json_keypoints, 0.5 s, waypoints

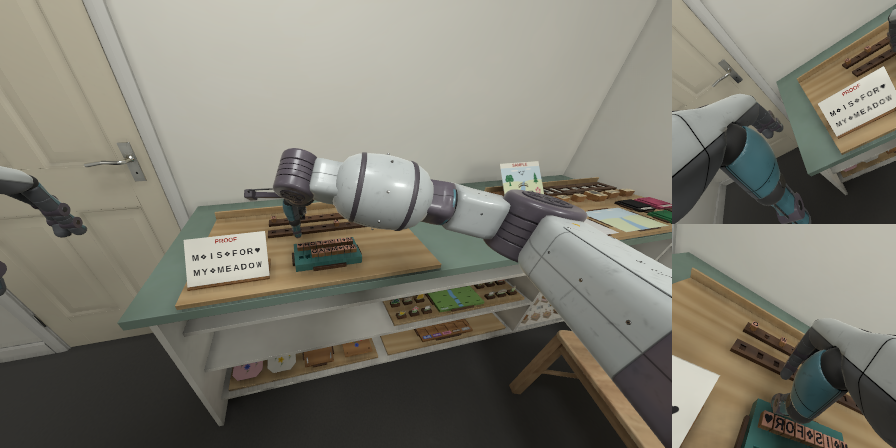R 842 -67 897, 13 -2 -99, 98 -16 13, 13, tips 22 35 153, 23 82 155, 9 54 90. L 637 333 1045, 0 0 -100, -100 0 0, 119, tips 22 14 152, 30 -130 154, 6 -130 154. Base. Head -16 31. Camera 265 -24 1252, 82 -23 -52, -27 -96 0
{"right": {"points": [826.3, -64.4, 1016.2, 825.4, -63.9, 895.1, 857.7, -69.2, 899.3], "thumb": [21.7, 34.7, 152.9], "index": [22.8, 81.9, 155.3], "middle": [8.7, 54.4, 89.6]}, "left": {"points": [637.0, 332.8, 1165.1, 567.4, 332.9, 1045.1, 706.4, 333.0, 1045.0], "thumb": [21.5, 13.7, 151.9], "index": [29.9, -129.7, 153.6], "middle": [5.8, -130.1, 154.5]}, "base": [0.0, 0.0, 0.000], "head": [-0.272, 0.546]}

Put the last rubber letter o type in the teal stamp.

{"right": {"points": [993.1, 2.1, 1003.9, 988.6, 3.2, 882.9, 1020.7, -2.0, 886.1], "thumb": [21.9, 34.8, 153.0], "index": [22.5, 81.7, 155.2], "middle": [8.6, 54.3, 91.8]}, "left": {"points": [636.6, 333.0, 1165.3, 567.1, 332.9, 1045.3, 706.1, 333.0, 1045.3]}, "base": [-0.1, -0.1, 0.000], "head": [-0.270, 0.546]}
